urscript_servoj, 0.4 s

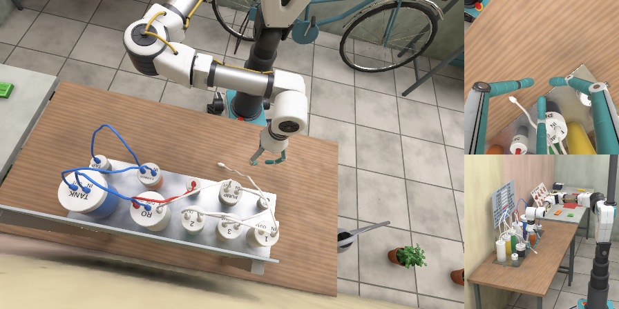R joints 81 42 -87 116 81 -90 74, 531 -122 144, 0 0 -100, 100 -1 0, 30, tips 0 -22 199, 19 10 200, -19 11 199. Torso joints 368. Base. Camera 808 -358 909, -36 17 -92, 13 98 13
servoj([1.4130, 0.7265, -1.5147, 2.0174, 1.4090, -1.5667, 1.2980])
rq_move(211)
set_thumb([0.000, -0.022, 0.199])
set_index([0.019, 0.010, 0.200])
set_middle([-0.019, 0.011, 0.199])
set_torso([0.368])
set_base([0.000, 0.000, 0.0000])

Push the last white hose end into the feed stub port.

servoj([1.3641, 0.8895, -1.5490, 2.0609, 1.4347, -1.5620, 0.8519])
set_thumb([0.000, -0.021, 0.199])
set_base([0.000, 0.000, 0.0002])
